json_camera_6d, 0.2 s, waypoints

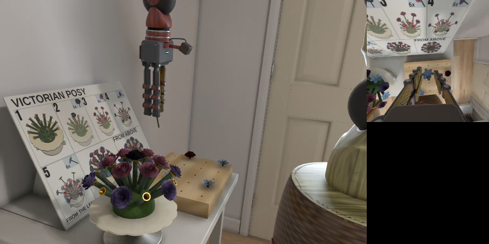R -75 -43 812, -6 94 33, 38 -28 88, 34. Base. Camera 390, 7 -97 -25
{"arm": {"position": [-0.075, -0.043, 0.812], "rotation": [-0.922, -0.178, 0.344, 0.383, -0.282, 0.880], "gripper": 0.034}, "base": [0.000, 0.000, 0.000]}

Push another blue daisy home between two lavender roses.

{"arm": {"position": [-0.103, -0.043, 0.762], "rotation": [-0.945, -0.062, 0.322, 0.326, -0.289, 0.900], "gripper": 0.031}, "base": [0.000, 0.000, 0.000]}
